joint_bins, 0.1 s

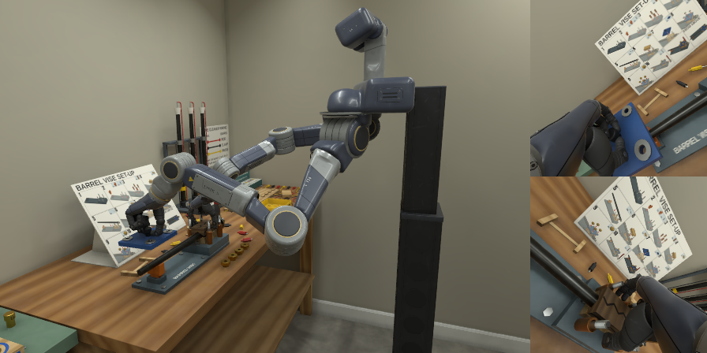R joints -20 80 -100 46 49 -76 73, 578 116 95, 0 -24 -97, 100 -1 0, 66, tips 15 6 124, 24 87 125, 6 87 125, -10 40 66, -21 39 60. L joints 64 53 -54 83 47 -72 -3, 572 411 160, 6 0 -100, -100 1 -6, 3, tips 18 -33 107, 19 -57 109, 6 -45 63, -10 -43 56, -22 -42 51. Torso joints 650. Base. Camera -58 1121 501, 37 -91 -20, -93 -37 -2

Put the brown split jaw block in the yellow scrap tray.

128 128 128 127 128 128 128 177 128 128 128 128 128 128 128 128 128 128 128 128 128 128 128 128 128 128 128 128 128 128 0 128 128 128 128 128 128 128 128 128 128 128 128 128 128 128 128 128 128 128
